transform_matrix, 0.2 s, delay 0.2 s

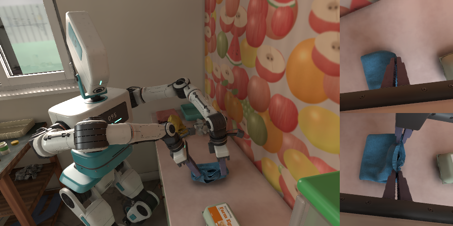R 504 94 84, 39 27 -88, 48 -87 -5, 6. L 604 149 83, 11 12 -99, 48 -88 -5, 5. Base. Camera 777 -532 701, -48 77 -43, 86 50 -8
right matrix: 0.785 0.483 0.388 0.504 0.405 -0.874 0.268 0.094 0.469 -0.053 -0.882 0.084; gripper: 0.006
left matrix: 0.871 0.478 0.109 0.604 0.467 -0.877 0.117 0.149 0.152 -0.051 -0.987 0.083; gripper: 0.005
base: 0.000 0.000 0.000

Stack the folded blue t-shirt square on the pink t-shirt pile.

right matrix: 0.784 0.482 0.392 0.502 0.405 -0.875 0.265 0.098 0.470 -0.049 -0.881 0.090; gripper: 0.005
left matrix: 0.871 0.478 0.109 0.602 0.468 -0.877 0.110 0.152 0.148 -0.044 -0.988 0.089; gripper: 0.000
